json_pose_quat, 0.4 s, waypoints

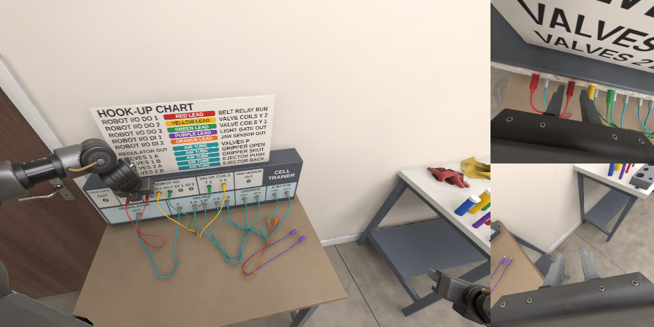R 466 -405 1075, 68 -10 -73, -15 -99 0, 30. L 506 529 1047, 38 19 -91, 45 -89 0, 30. Base. Head 16 40. Camera 133 25 1626, 73 22 -64, 28 -96 0
{"right": {"position": [0.466, -0.405, 1.075], "rotation": [0.027, 0.928, -0.070, 0.366], "gripper": 0.030}, "left": {"position": [0.506, 0.529, 1.047], "rotation": [0.049, -0.950, -0.224, -0.210], "gripper": 0.030}, "base": [0.000, 0.000, 0.000], "head": [0.285, 0.698]}

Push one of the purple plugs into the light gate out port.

{"right": {"position": [0.465, -0.405, 1.075]}, "left": {"position": [0.540, 0.376, 1.069], "rotation": [0.022, -0.967, -0.101, -0.232]}, "head": [0.283, 0.698]}
